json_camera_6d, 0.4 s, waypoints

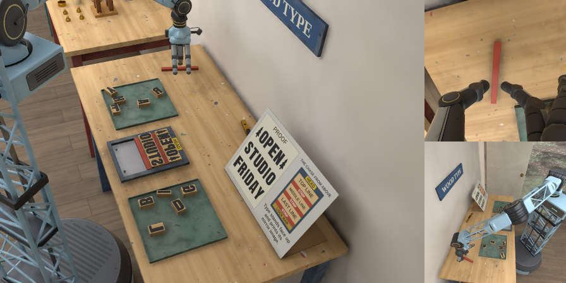R -153 -387 2100, -5 72 69, 14 69 -71, 23, tips 0 -24 176, 30 124 157, 0 22 178, -30 124 157. Base. Camera 2139, 5 -71 -71
{"arm": {"position": [-0.153, -0.387, 2.100], "rotation": [0.989, -0.059, 0.138, 0.140, 0.693, -0.707], "gripper": 0.023, "thumb": [0.000, -0.024, 0.176], "index": [0.030, 0.124, 0.157], "middle": [0.000, 0.022, 0.178], "ring": [-0.030, 0.124, 0.157]}, "base": [0.000, 0.000, 0.000]}

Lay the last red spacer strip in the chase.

{"arm": {"position": [-0.154, -0.360, 2.126], "rotation": [0.990, -0.053, 0.132, 0.132, 0.693, -0.709], "gripper": 0.023, "thumb": [0.000, -0.024, 0.175], "index": [0.030, 0.125, 0.157], "middle": [0.000, 0.023, 0.178], "ring": [-0.030, 0.124, 0.157]}, "base": [0.000, 0.000, 0.000]}
